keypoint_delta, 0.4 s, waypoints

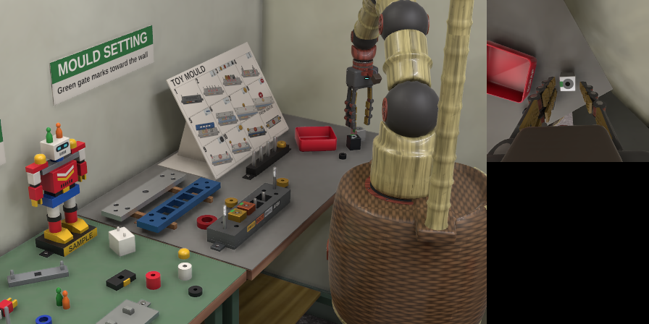R 377 948 2404, 0 100 0, 89 0 46, 50. Base. Camera 1017, 0 42 91, 100 0 0

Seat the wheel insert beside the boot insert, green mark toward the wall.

R501520499497499501498500500 B500500500
